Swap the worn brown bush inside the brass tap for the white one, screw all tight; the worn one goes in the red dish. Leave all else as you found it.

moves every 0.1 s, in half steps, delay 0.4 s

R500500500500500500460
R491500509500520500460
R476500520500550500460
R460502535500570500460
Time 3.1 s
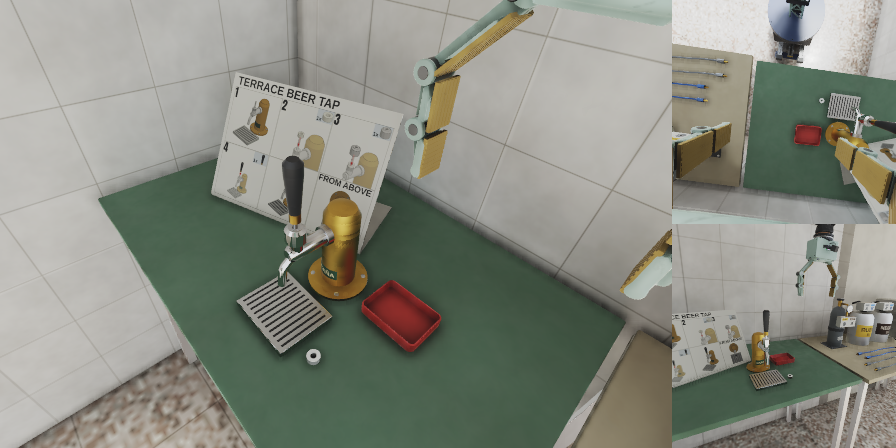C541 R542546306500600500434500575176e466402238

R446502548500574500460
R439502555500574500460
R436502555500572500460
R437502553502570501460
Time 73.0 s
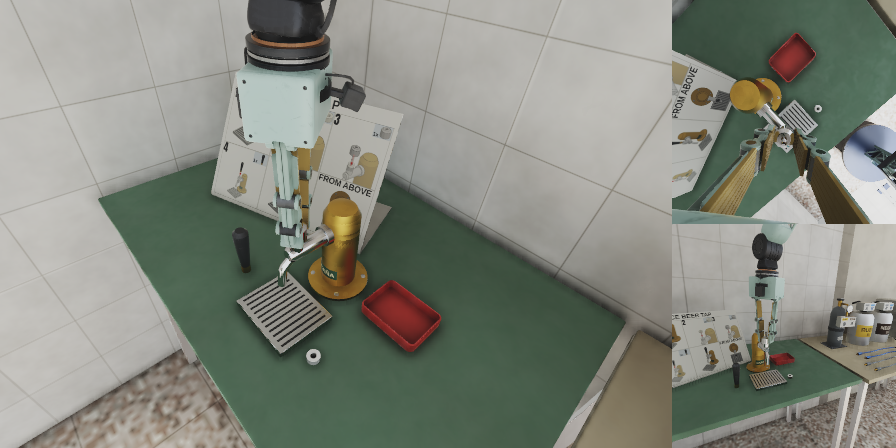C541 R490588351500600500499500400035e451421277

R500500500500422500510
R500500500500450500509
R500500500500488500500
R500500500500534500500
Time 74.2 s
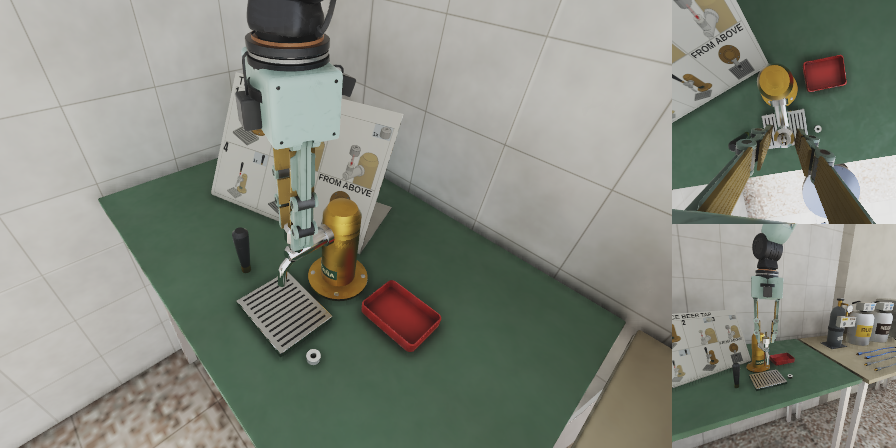C541 R490588351500600500526500404044e451421277

R500500500500584500500
R500500500500584500500
R500500500500582500480
R500500500500562500500
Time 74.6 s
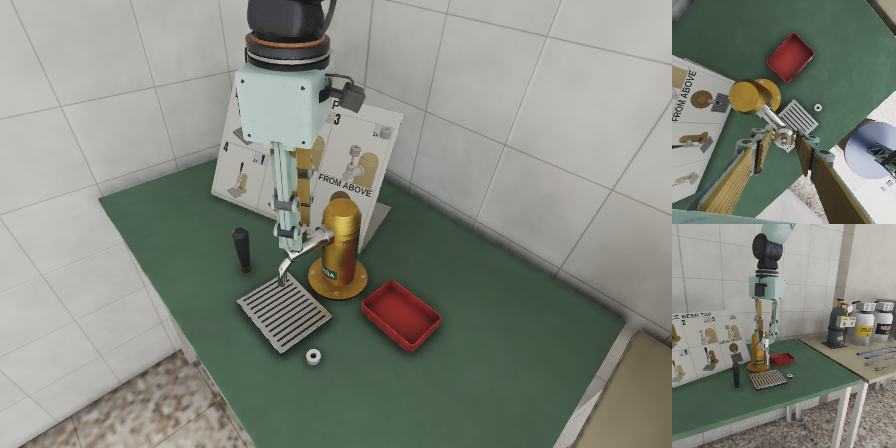C541 R491588351500600500466500406044e451421277

hold
R500500500500506500500
hold
hold
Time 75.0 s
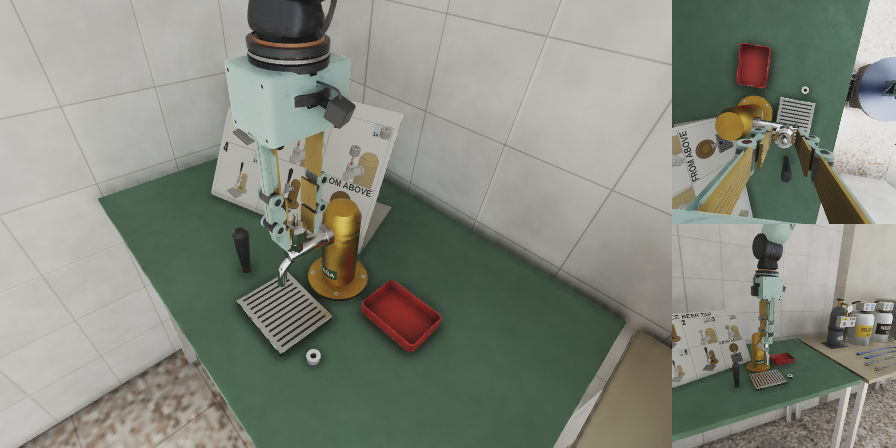C541 R490588351500600500419500441044e451421277

hold
hold
R502500501501466498500
R502500501501432498500
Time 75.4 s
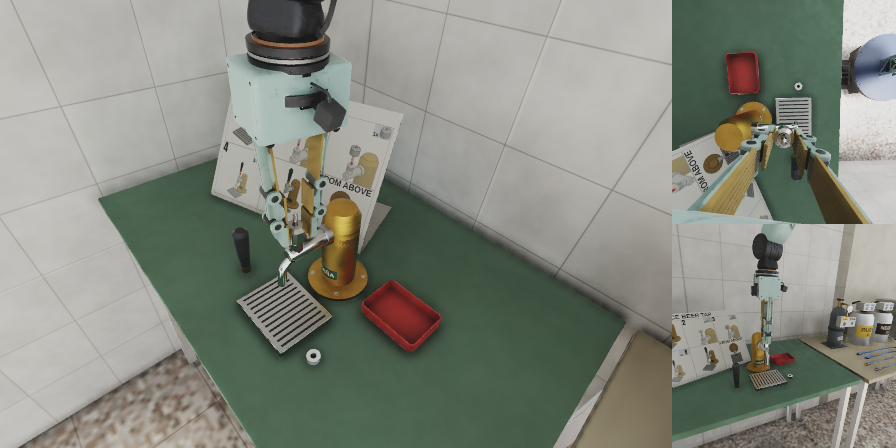C541 R490588351500600500415500447034e451421277

R502500501500416500500
R500500500500416500500
R500500500501416498500
R500500500501416498500
R502500501500416500500
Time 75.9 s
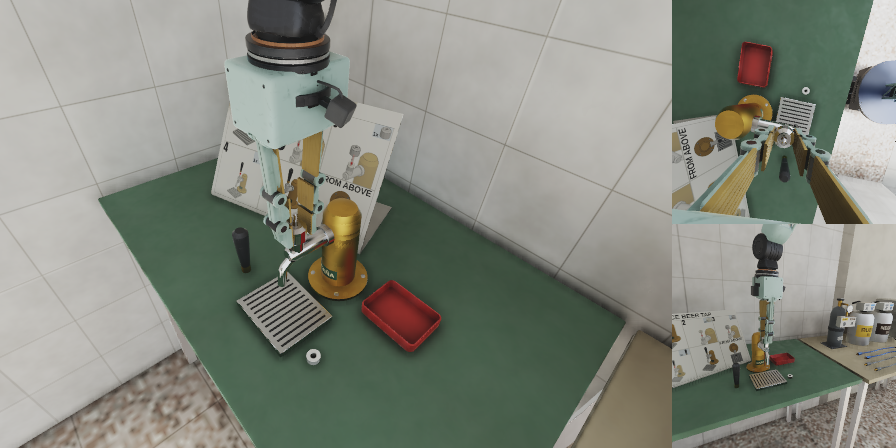C541 R490588351500600500442500419034e451421277

R502500501500416500500
R502500501501416498500
R500500500501416498500
R500500500500416500500
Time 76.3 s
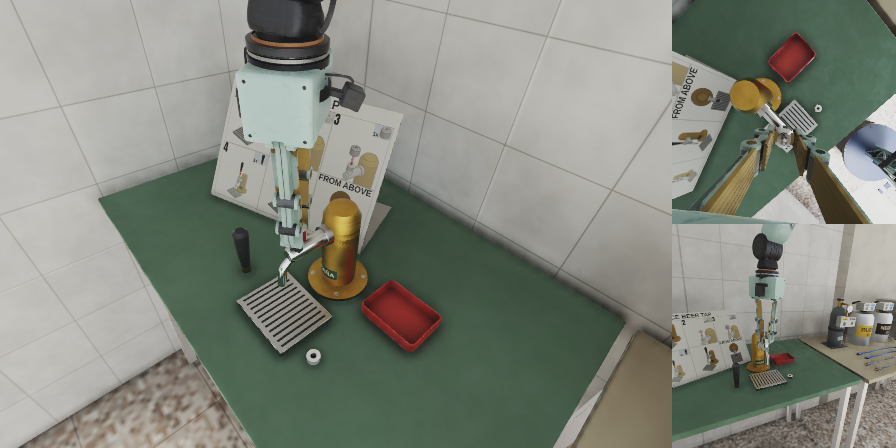C541 R490588351500600500499500400034e451421277

R500500500500416500500
R500498500500434500500
R500494500500466500500
R500492500
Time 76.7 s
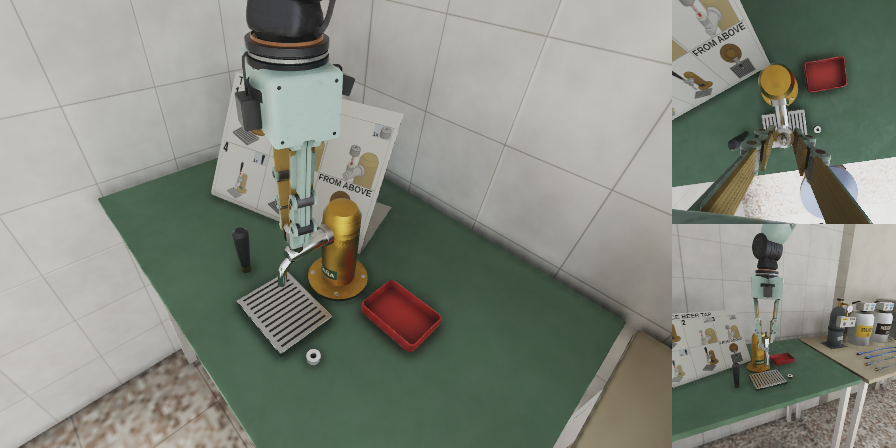C541 R490588351500600500556500417034e451421277

hold
hold
hold
R500480500
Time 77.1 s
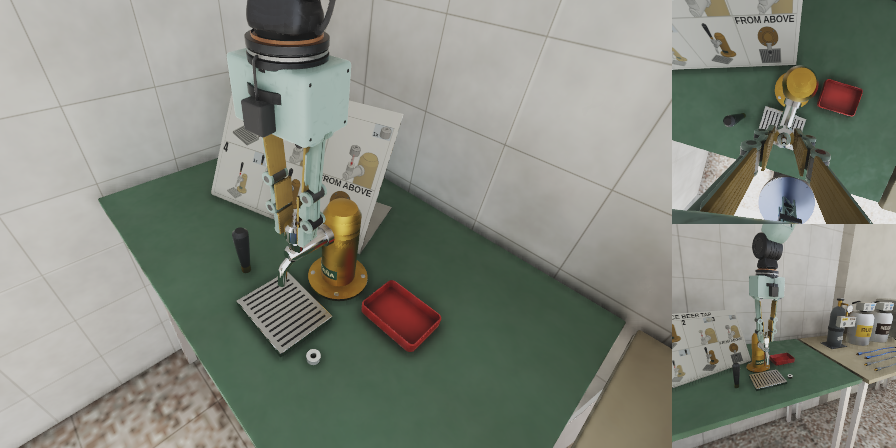C541 R490587351500600500579500438034e451420277

R500458500
R500436500
R500430500
R500434500499504502500
R506450492499510502500
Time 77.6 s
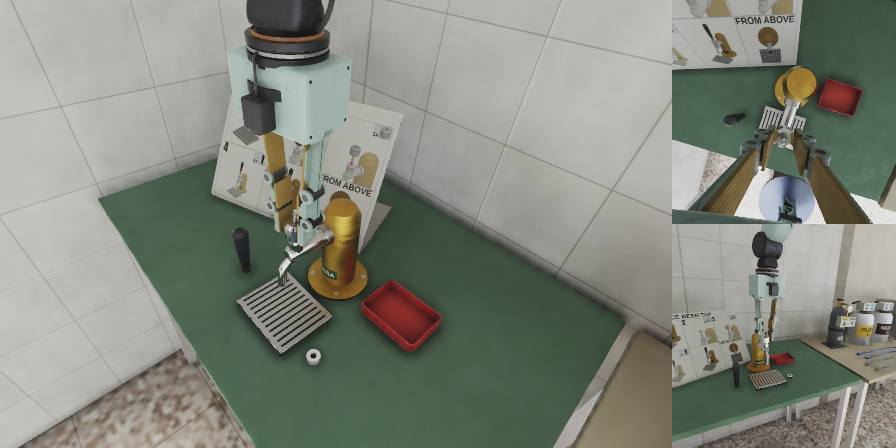C541 R491585352500600500578500438034e450418275

R540480462499512502500
R574506428499512502500
R585534416500512503500
R575552423500514500500
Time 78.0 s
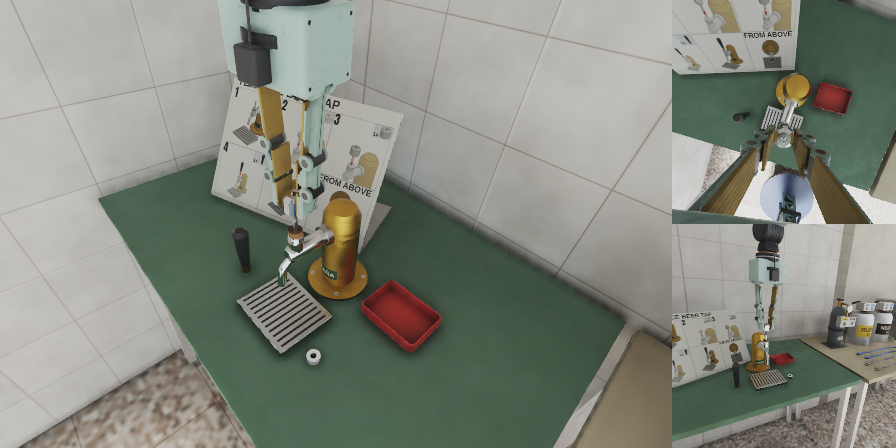C541 R490571351500600501577500436034e447412269

R564568435497514498500
R557578440498512496500
R552588448498512496500
R544594455500512497500
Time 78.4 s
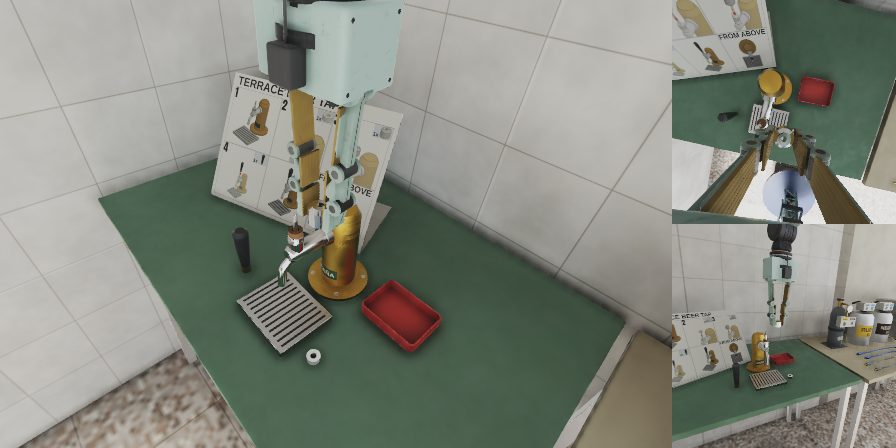C541 R504573338498600501571502430034e457412263

R536600464500514497500
R528606471500514497500
R520610480500512497500
R514610488500512497500
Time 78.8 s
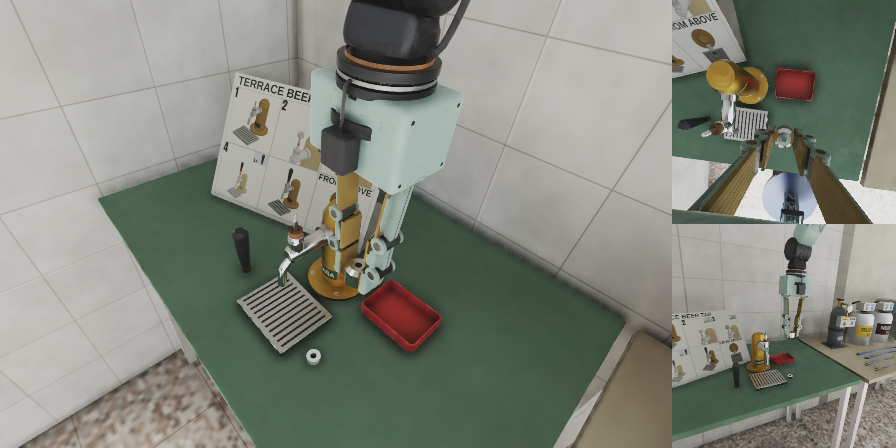C541 R516590326499600500564501423034e469420264

R507600493501510496500
R501582498
R497558500502502497500
R497540500
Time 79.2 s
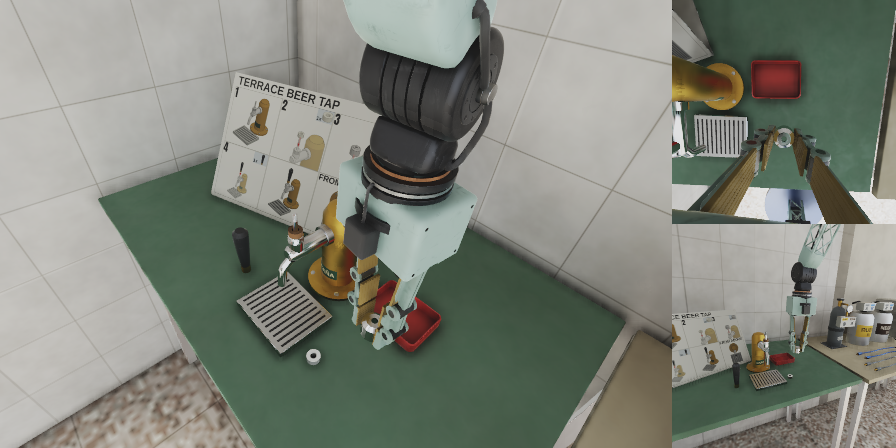C541 R521612320498600500557501418034e479433270

R500524500
R500516500500500500500
R500508500
R499504502500500500515
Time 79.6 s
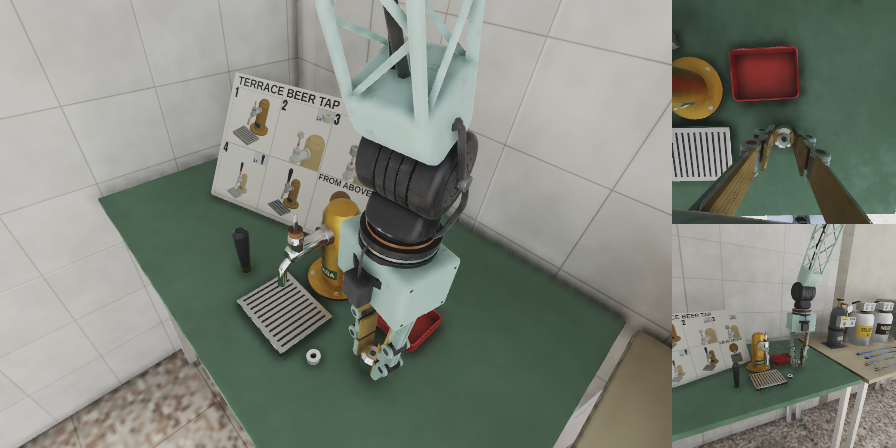C541 R522627320500600500553500415034e483441275

hold
hold
hold
hold
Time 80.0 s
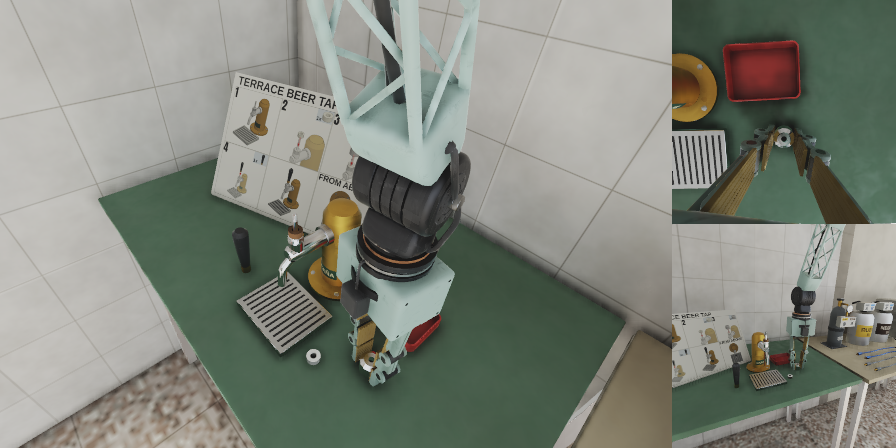C541 R522630320500600500553500415034e484443276

hold
hold
R500482500
R500460500498500499488
R498436499498498499500
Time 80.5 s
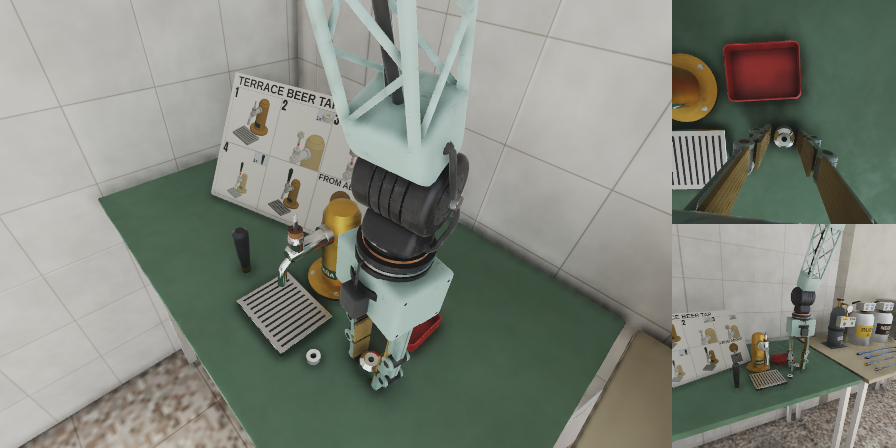C541 R522630320500600500553500415050e484443276

R497422500500496500500
R491408509499494502500
R483398520499492502500
R473400530499492502500
R466402534499492502500
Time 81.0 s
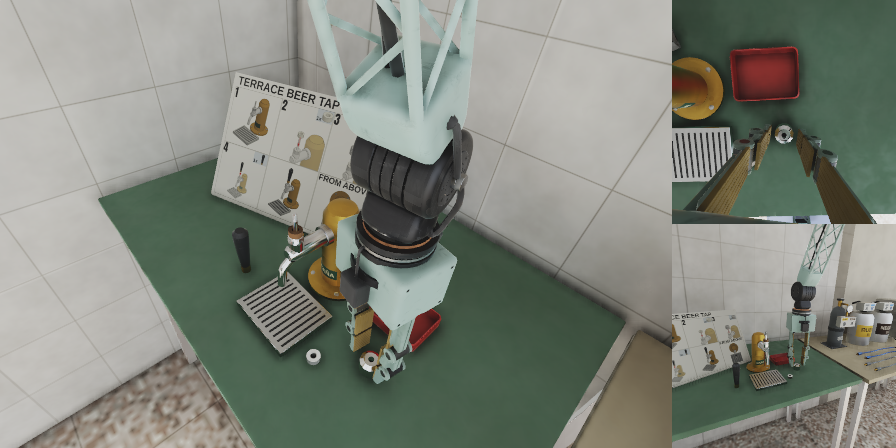C541 R521621320501600500554500416045e480435272

R457408543499492502500
R452414547499492502500
R447418553499492502500
R445424556498490503500
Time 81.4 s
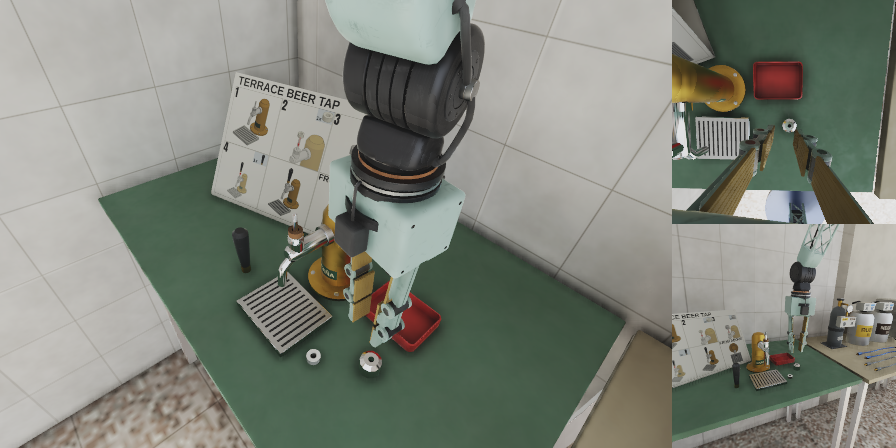C541 R518601324501600501558500419038e469422266

R440430560498490503500
R437438563499490502500
R436454562499492502500
R440472560500492503500
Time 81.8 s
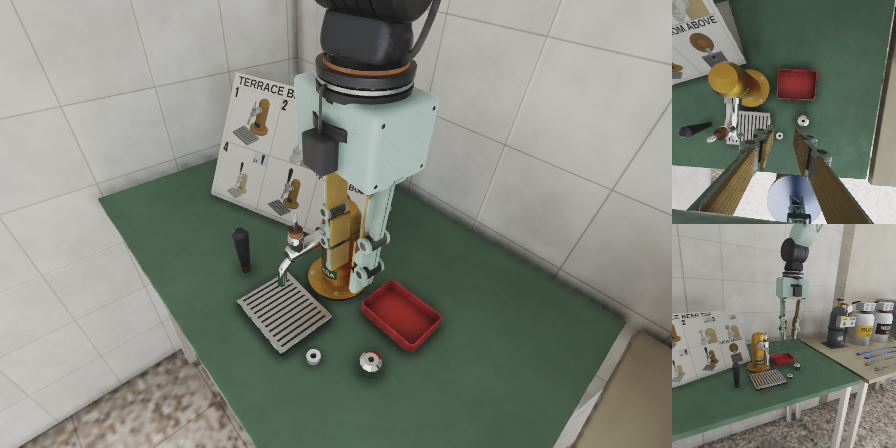C541 R508583334501600501563500422038e458414265

R457500546500492503500
R474520526500492503500
R489528512
R497520505
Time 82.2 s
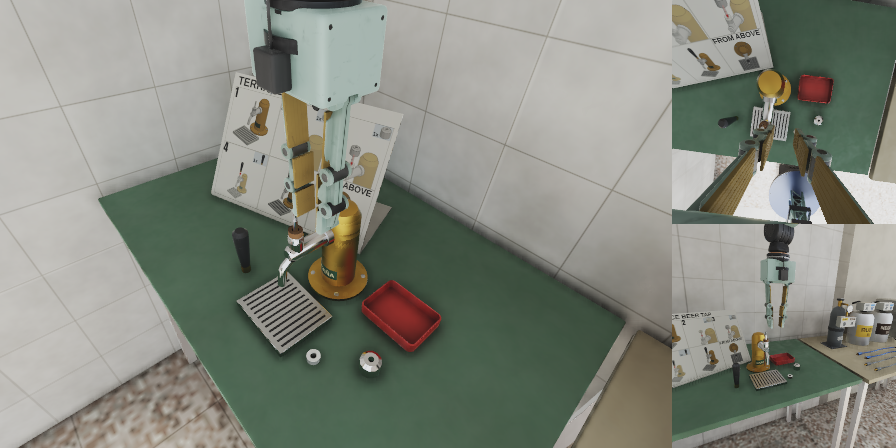C541 R495571346501600499568499427038e448412268

R500508500
hold
hold
hold
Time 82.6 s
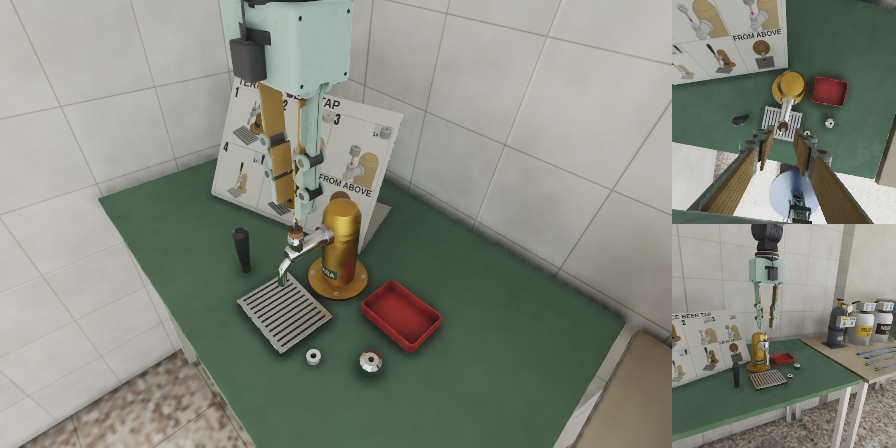C541 R490574351501600499571499430038e447415272

R500520500
R499538502502500501500
R500552503
R500546500
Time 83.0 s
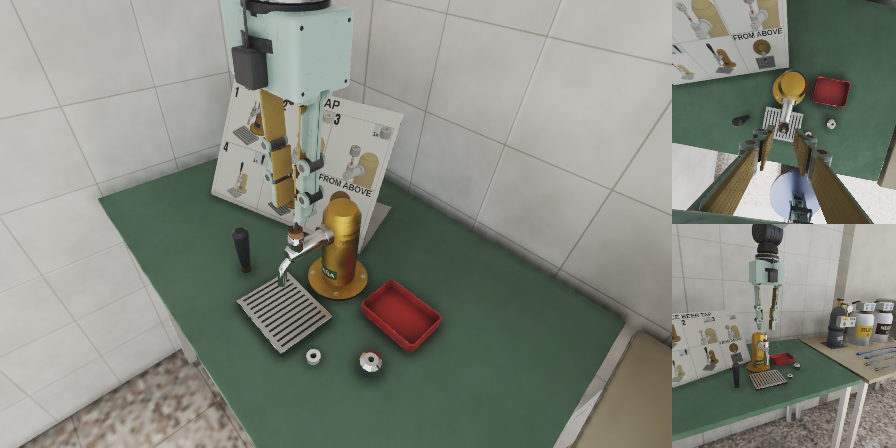C541 R490575351500600500571500429038e448415272

R500534500
R500524500501500498481
hold
hold
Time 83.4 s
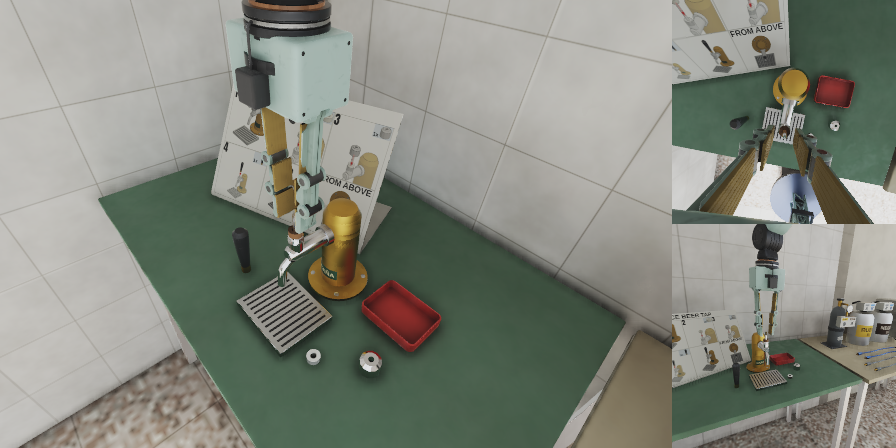C541 R490583351499600500571500429038e450419275

hold
hold
hold
R500484500
